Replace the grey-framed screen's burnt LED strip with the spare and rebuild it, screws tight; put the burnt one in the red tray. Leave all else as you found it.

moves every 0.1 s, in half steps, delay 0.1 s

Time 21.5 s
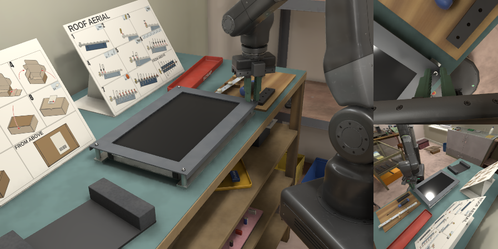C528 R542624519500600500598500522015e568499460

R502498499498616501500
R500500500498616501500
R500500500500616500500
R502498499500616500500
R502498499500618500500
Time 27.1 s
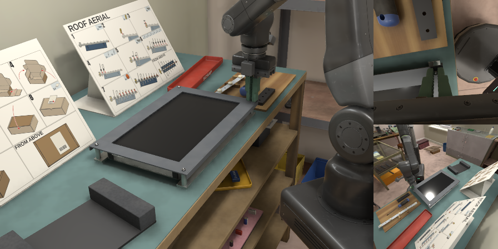C528 R542624519500600500588500453007e568499460

R500500500501388502500
R502500499500408500500
R502500499500434500510
R501500497500464500508
hold
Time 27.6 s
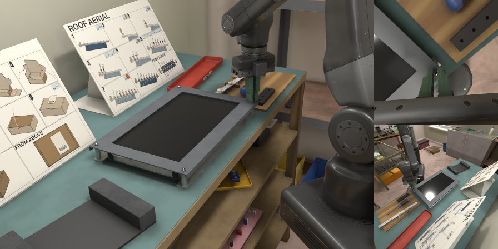C528 R542624519500600500592500540007e568499460

hold
hold
R500500500
R500498500500508500500
R500498500500548500500
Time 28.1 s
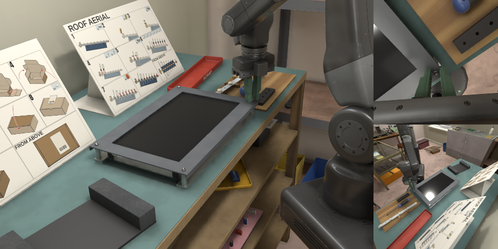C528 R542624519500600500589500545015e568499460

R502498499501592502500
R502500499500612500500
R502500499500616500500
R500500500500616500500
R500498500500616500500
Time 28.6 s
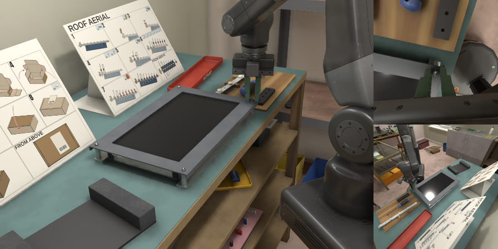C528 R542624519500600500598500479015e568499460

R502498499500616500500
R502500499500616500500
R502500499500616500500
R500500500500616500500
R499498498498616501500
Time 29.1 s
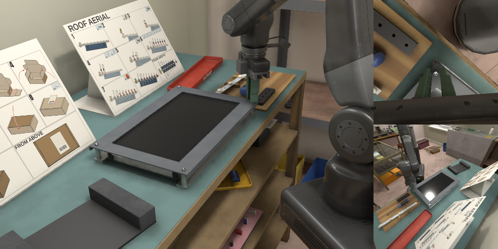C528 R542624519500600500515500401015e568499460

R499498498498616501500
R502498499500616500500
R502500499500616500500
R502500499500616500500
R502500499500618500500
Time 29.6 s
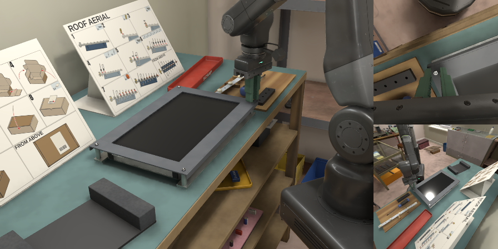C528 R542623519500600500420500441015e568499460

R502498499500618500500
R499498498500616500500
R500500500500616500500
R502500499500616500500
R502500499501616502500
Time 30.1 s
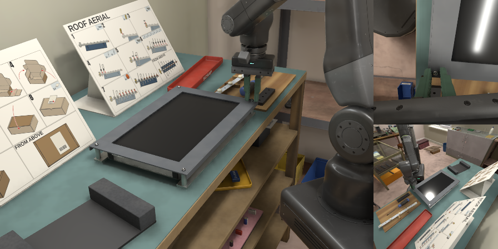C528 R542624519500600500411500545015e568499460

R501498497501616502500
R500498500500616500500
R500500500498616501500
R500500500500616500500
R502498499500612500500
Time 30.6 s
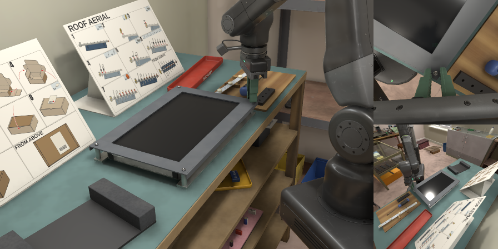C528 R542624519500600500498500600015e568499460

R501498497500592500500
R502500499500566500485
R502500499500536500500
hold
hold
